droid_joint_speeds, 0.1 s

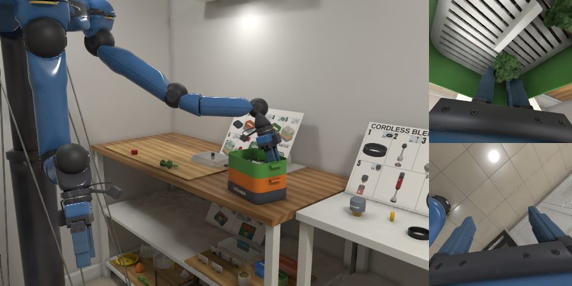R joints 57 -7 118 0 -92 105, 288 -535 84, 19 -29 -94, 27 -90 33, 94. L joints -8 51 39 6 -70 -19, 765 91 125, 31 -15 -94, 44 90 0, 24. Torso joints 790. Base. Camera 629 -1308 530, -6 97 -22, 100 7 0

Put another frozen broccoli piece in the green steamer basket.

[0.00, 0.00, 0.00, 0.00, 0.00, 0.00, 0.00, 0.00, 0.00, 0.00, 0.00, 0.00, 0.00, 0.74, 0.000, 0.000, 0.000, 0.00]
